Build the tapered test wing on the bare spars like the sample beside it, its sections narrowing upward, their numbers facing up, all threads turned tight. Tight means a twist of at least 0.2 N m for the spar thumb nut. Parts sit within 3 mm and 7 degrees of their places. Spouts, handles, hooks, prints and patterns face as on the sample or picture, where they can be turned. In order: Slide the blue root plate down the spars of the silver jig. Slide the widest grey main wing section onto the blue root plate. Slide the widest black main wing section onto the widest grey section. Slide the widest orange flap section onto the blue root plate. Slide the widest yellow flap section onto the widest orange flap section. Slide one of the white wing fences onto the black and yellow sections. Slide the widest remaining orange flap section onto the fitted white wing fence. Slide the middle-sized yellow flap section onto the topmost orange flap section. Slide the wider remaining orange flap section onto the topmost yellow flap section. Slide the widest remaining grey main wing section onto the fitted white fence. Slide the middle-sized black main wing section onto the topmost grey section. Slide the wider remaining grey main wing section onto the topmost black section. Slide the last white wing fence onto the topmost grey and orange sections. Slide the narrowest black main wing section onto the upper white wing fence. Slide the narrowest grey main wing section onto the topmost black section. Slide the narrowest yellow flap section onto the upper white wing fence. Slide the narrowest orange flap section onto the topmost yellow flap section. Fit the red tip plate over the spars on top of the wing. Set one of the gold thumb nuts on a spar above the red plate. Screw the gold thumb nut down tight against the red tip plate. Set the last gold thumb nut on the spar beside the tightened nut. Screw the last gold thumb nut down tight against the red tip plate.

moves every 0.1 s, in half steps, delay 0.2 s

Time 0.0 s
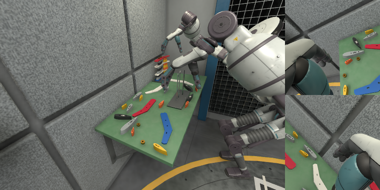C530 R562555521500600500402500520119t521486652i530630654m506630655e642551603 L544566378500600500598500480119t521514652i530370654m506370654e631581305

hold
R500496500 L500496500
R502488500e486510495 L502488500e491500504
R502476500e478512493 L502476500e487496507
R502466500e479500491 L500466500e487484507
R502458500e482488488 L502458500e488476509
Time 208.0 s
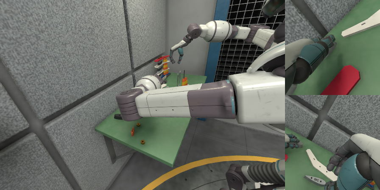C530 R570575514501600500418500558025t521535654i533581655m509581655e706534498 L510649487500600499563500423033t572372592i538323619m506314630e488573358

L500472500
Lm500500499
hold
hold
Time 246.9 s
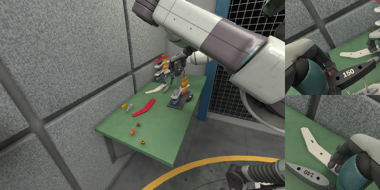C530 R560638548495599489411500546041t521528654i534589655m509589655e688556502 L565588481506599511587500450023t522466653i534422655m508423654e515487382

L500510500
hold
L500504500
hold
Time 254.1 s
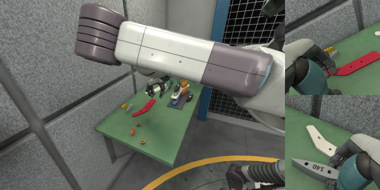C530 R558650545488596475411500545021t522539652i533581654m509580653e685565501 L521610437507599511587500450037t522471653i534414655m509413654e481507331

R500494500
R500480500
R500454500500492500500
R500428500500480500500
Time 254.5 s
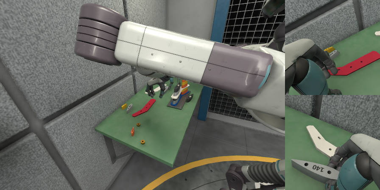C530 R558649545488596475411500545021t521539652i534581654m508580653e685565501 L521610437507599511587500450037t522471653i534414655m509413654e481507331

R504410499500464500500e491480504
R510404498498448500500e479480505
R513406495498440500500e463482509
R514412492498438500500e453484510
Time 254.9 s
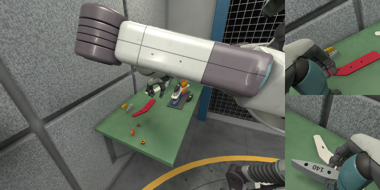C530 R559634545493596474404500527021t521539652i533581654m508580653e685562502 L521610437506599511587500450037t522471653i534414655m509413654e481507331

R513414493498436500500e442478509
R514416490498436499500
R512420482498436499500
R509422477500436498500
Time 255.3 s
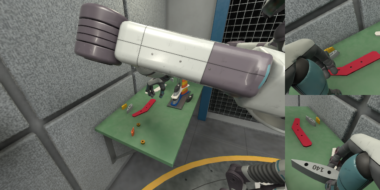C530 R563615543504596473402499481021t521539652i533581654m508580653e677558503 L521610437506599511587500450037t522471653i534414655m509413654e481507331

R505426472500436498500
R502426467498436499500e426462501
R498430461497438497500
R495432458499438496500
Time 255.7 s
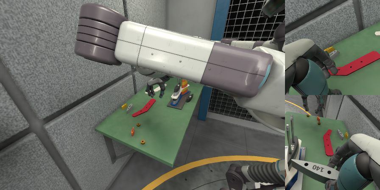C530 R565599538516596479421499438021t521539652i533581654m508580653e664552504 L521610437506599511587500450037t522471653i534414655m509413654e481507331

R492438453500436498500
R491440451500436498500e440464493
R490444447500438498500e450444492
R488444445500440498500e458410488
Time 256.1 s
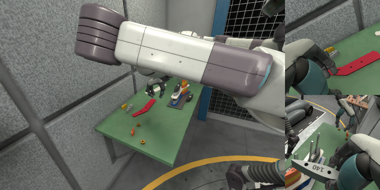C530 R565585530524596488457499410021t521539652i533581654m508580653e651546503 L521610437507599511587500450037t522471653i534414655m509413654e481507331

R487446443500440498500e460382481
R490448438501440498500e463376476
R493454434501438498500e465380470 Le500502500
R496462427500438498500e473396468
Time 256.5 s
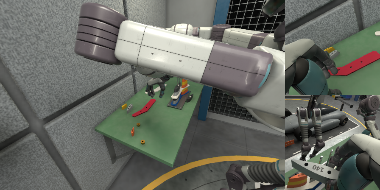C530 R563574518527596500501500400021t521539652i533581654m508580653e643528501 L521610437507599511587500450037t522471653i534414655m509413654e481507331

R498474422498438499500e480416470
R506496418500438498500e489448480
R510516419500438498500e495468487
R514532424500444498500e497468486
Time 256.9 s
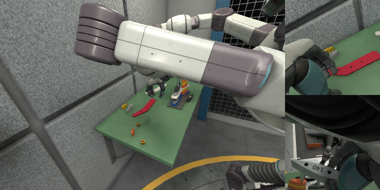C530 R562568503524596513546500411021t521539652i533581654m508580653e637506495 L521610436507599511587500450037t522471653i534414655m509413654e481507331

R514536434498450500500e497472488
R513536447498460500500e497488495
R510532460500470498500e496502499
R506526476500480498500e496506501
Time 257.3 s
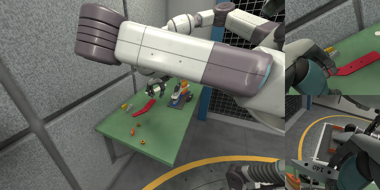C530 R565574488517596522578500437021t521539652i533581654m508580653e637499492 L521610437507599511587500450037t522471653i534414655m509413654e481507331

R505522486498488499500e496506501
R501512496498494500500
hold
R500502500
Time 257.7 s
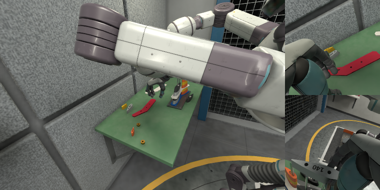C530 R566580483515596523586500448021t521539652i533581654m508580653e636500492 L521610437507599511587500450037t522471653i534414655m509413654e481507331

R500500500500500500500
R500500500
Rt503532487i498483494m500486494
hold
R501502498500504498500
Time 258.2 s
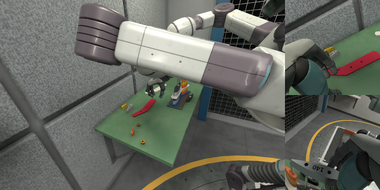C530 R566580483514596523586500449021t521539652i533581654m508580653e636500492 L521610437507599511587500450037t522471653i534414655m509413654e481507331

R501504498500506498500
R500506498500506498500
R500506500502506500500
R500508500
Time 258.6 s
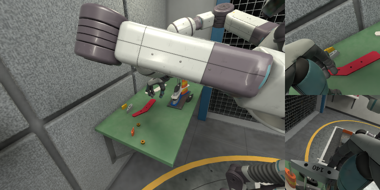C530 R566581483516596523585499447021t521539652i534581654m509580653e635500492 L521610437507599511587500450037t522471653i534414655m509413654e481507331

R500510500
R500510500
R500510500
R500510500
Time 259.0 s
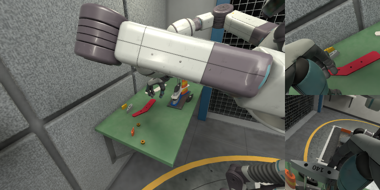C530 R566582483516596523583499444021t521539652i534581654m509580653e635502493 L521610437507599511587500450037t522471653i534414655m509413654e481507331

R500510500
R500510500
R500510500
R500510500e496500499
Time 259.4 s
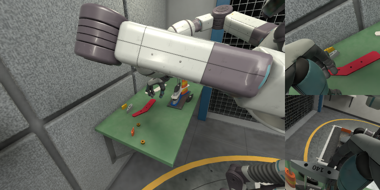C530 R566585483516596523583499444021t521539652i534581654m509580653e635503493 L521610437507599511587500450037t522471653i534414655m509413654e481507331

R500512500e498498499
R500498500e502502501
hold
hold
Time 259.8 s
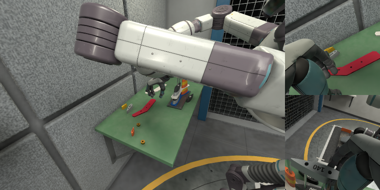C530 R566586482517596524583499444021t521539652i534581654m509580654e634503493 L521610436506599511587500450037t522471653i534414655m509413654e481507331

hold
hold
hold
R500500500498500500500
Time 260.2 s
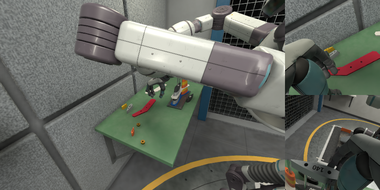C530 R566586482516596523583499444021t521539652i534581654m509580653e635504493 L521610437507599511587500450037t522471653i534414655m509413654e481507331

R500498502497502503500
R500498502497504503500
hold
R500502498
R500506498
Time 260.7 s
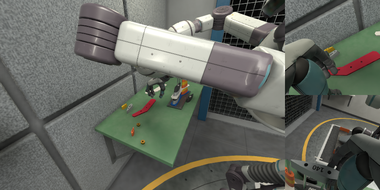C530 R566586483515597521582499443021t521539652i534581654m509580653e636504494 L521610437507599511587500450037t522471653i534414655m509413654e481507331

R500510500
R500510500
R500510500
R500510500
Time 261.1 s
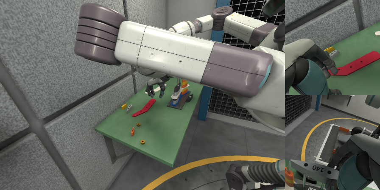C530 R566587482515597521582499443021t521539652i534581654m509580653e636505494 L521610436507599511587500450037t522471653i534414655m509413654e481507331

R500510500
R500510500
R500510500
hold
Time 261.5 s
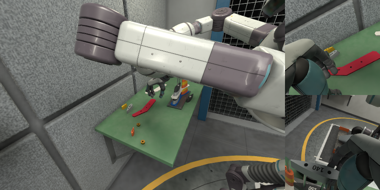C530 R566589483515597521582499443021t521539652i534581654m509580653e635506495 L521610437507599511587500450037t522471653i534414655m509413654e481507331

hold
hold
R500508500
R500522500e496508501
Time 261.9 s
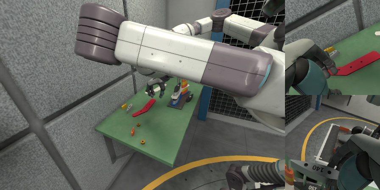C530 R566591483515597521582499443021t521539652i534581654m509580653e635507495 L521610437507599511587500450037t522471653i534414655m509413654e481507331

R500542500e494512501
R500556500t504531488m499485494e488522503
R498564500e489530505
R500566500e487534505
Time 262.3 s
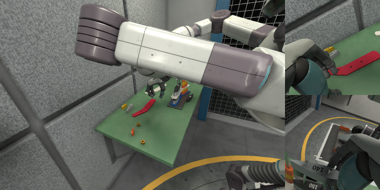C530 R566597482515597521582499443021t521539652i534581654m509580653e634509495 L521610437507599511587500450037t522471653i534414655m509413654e481507331

R500554500
R502542500
R500534500
R500522500
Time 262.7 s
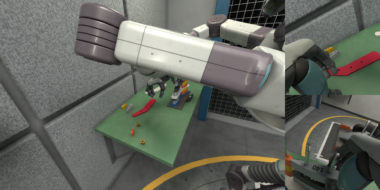C530 R566610483516597521582499443021t521539652i534581654m510580653e631515496 L521610437507599511587500450037t522471653i534414655m509413654e481507331

R500512500
R500506500t503524492i498487496m499489496
Rt501508498i499496499m500496499
Rt500499500i500501500m500501500
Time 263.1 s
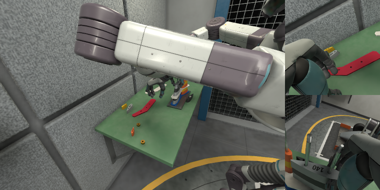C530 R566614483515597521582499443021t521539652i534581654m510580653e631519496 L521610437507599511587500450037t522471653i534414655m509413654e481507331

hold
Ri500501500m500501500
Rt500500499m500501500
Rt500498500i500503500m500503500
Rt500491500i500507500m500507500
Rt500491501i500507500
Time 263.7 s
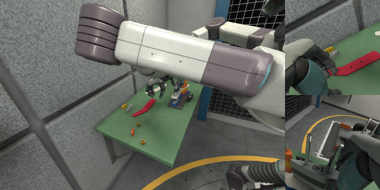C530 R566614483515597521582499443026t521537652i534583654m510582654e631519496 L521610437507599511587500450037t522471653i534414655m509413654e481507331

Rt500494501i500504501m500503501
Ri500500501
Ri500498500
Rm499499500
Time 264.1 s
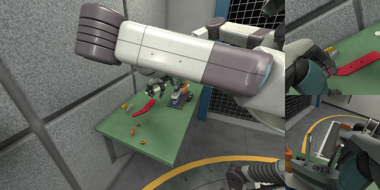C530 R566614483515597521582499443040t521528653i534590655m510588655e631519496 L521610437507599511587500450037t522471653i534414655m509413654e481507331

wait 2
R496486493e497488497
R492468486e497480495
R488436476e498466492
R485414473e497452486
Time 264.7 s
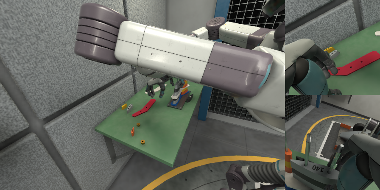C530 R566614482515597521582499443039t521528653i534588654m509588655e630518496 L521610437507599511587500450037t522471653i534414655m509413654e481507331

R489416480e499456488
R495436489e504470493
R498458499e503480495
R499480502
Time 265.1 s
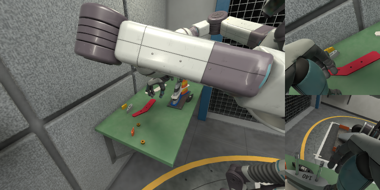C530 R563598477515597521582500443039t521528653i534588654m509588655e630510494 L521610436507599511587500450037t522471653i534414655m509413654e481507331

R500496500
hold
hold
R500500500
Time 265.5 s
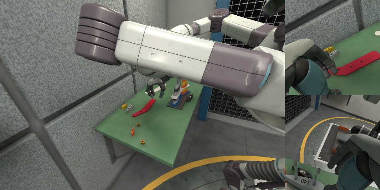C530 R563592477515597521582499443039t521528653i534588654m509588655e631507493 L521610437507599511587500450037t522471653i534414655m509413654e481507331

hold
B499497504
B496492510
B493487518
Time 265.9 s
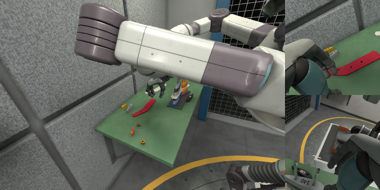C530 R563592477515597521582499443039t521528653i534588654m509588655e631507493 L521610436507599511587500450037t522471653i534414655m509413654e481507331

B491482524
B489477531
B487472536
B485469541
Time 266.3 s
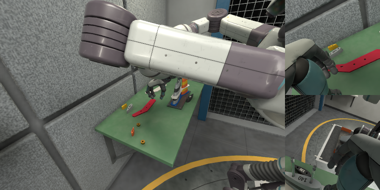C530 R561592474514597522585499448039t521528653i534588654m509588655e629507494 L522610431506599511590500455037t522471653i534414655m509413654e486507325

B484467545
B483464547
B483463549
B483463550
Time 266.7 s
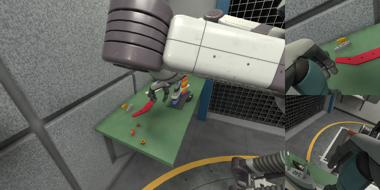C530 R558592468511597523591499459039t521528653i534588654m509588655e623507497 L525610421504599512594500467037t522471653i534414655m509413654e502507311

B483463549
B484464547
B485467544
B486470540
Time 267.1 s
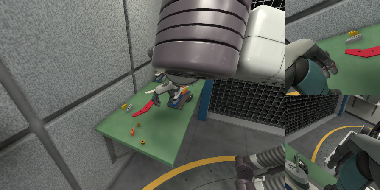C530 R556592461508597525596499473039t521528653i534588654m509588655e616507499 L530610409503599513598500482037t522471653i534414655m509413654e524507297

B487473535
B489478530
B491483524
B494488517
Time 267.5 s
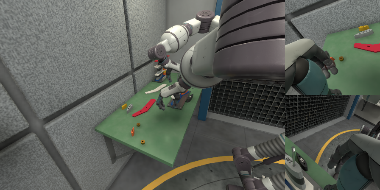C530 R555592455505597526599499485039t521528653i534588654m509588655e610507500 L536610401501599513600500493037t522471653i534414655m509413654e543507288

B497493510
hold
hold
hold
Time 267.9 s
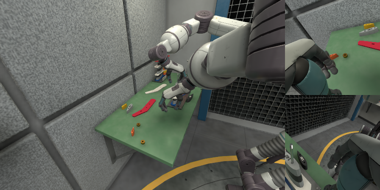C530 R555592453503597526599499489039t521528653i534588654m509588655e607507499 L538610397500599513600500498037t522471653i534414655m509413654e552507285

hold
hold
hold
Rt500497501i499504502m500498498
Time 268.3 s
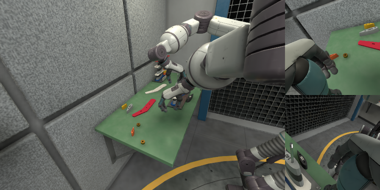C530 R555592452504597526599499489039t521528653i534588654m509588655e607507499 L537610397501599513600500498037t522471653i534414655m509413654e552507285

Rt500486502i497517503m499483487
Rt500472501i495531501m498470467
Rt501465499i493533498m499473454
Rt501472497i493524496m500484458
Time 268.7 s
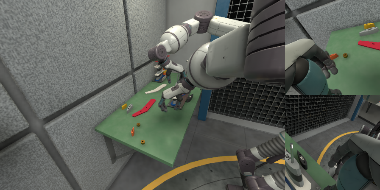C530 R555592453504597526599499489047t521521655i532598657m508577647e607507500 L537610397500599513600500498037t522471653i534414655m509413654e552507285

Rt501483497i493512496m501495475
Rt500493498i495504498m501498489
Rt500497499m501499493
Rm501500495
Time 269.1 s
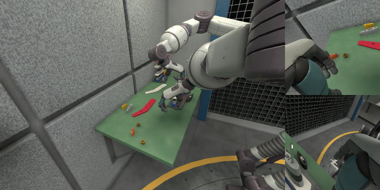C530 R555592453504597526599499489081t522488652i524625654m508554599e607507499 L537610397500599513600500498037t522471653i534414655m509413654e552507285

hold
hold
Lt499502501i499496501m499502499
Lt499512503i497484503m498515490
Lt499527502i496469501m498530468
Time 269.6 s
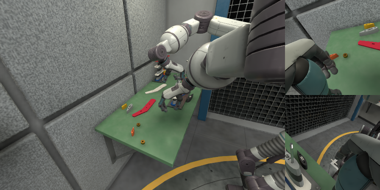C530 R555592453504597526599499489084t522486652i522627654m509554594e607507499 L537610397500599513600500498037t522471653i534414655m509413654e552507285

Lt501532500i493464498m499528451
Lt500531496i493473496m501516457
Lt500520496i492486496m501505473
Lm501502489
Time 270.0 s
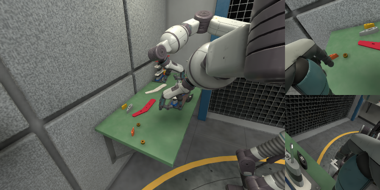C530 R555592453504597526599499489084t522486652i522627654m509554594e607507499 L537610397500599513600500498068t521499655i528379656m507444614e552507285

Li497498499m500501493
Lm500499495
Lm500499497
Rt500503501i500499500
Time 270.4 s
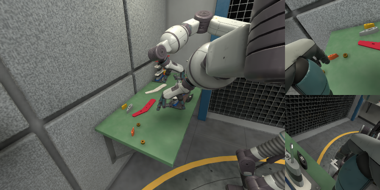C530 R555592453504597526599499489084t522486652i522627654m509554594e607507499 L537610397500599513600500498085t521514652i522370653m508447595e552507285

R500504506500504500500t500509502i500496501
R498508515500512500500t500512501i500493500
R492516533498528500500t499513501i499493500
R488526551496544501500t499511500i499492499e521526532
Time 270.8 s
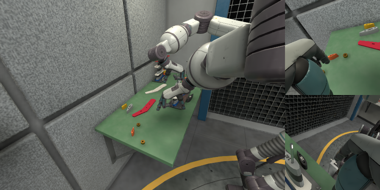C530 R555592453504597526599499487075t522492653i522621655m509554593e607507500 L537610397500599513600500498086t521514652i522370653m508446593e552507285

R487532563496556501500t500510500i500491500e531530542
R486534568497562503500t500511500i500490500e536530544
R486532568495564503500t500510497i500490496e541530545
R488532565495564505500t501510490i501490491e545528546
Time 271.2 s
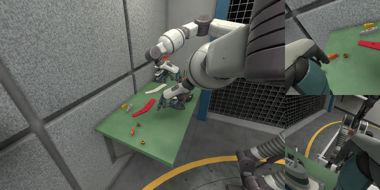C530 R553598464512597521589499453056t521506654i521611655m509554593e611512506 L537610397500599513600500498086t521514652i522370653m508446593e552507285

R489532563497564505500t502509486e549532547
R489528561497564505500t500502495i501496492e559546553
R490530558497564505500t500500497i501497493e563546552
R491532560498564507500t501502497i500499500e561534546
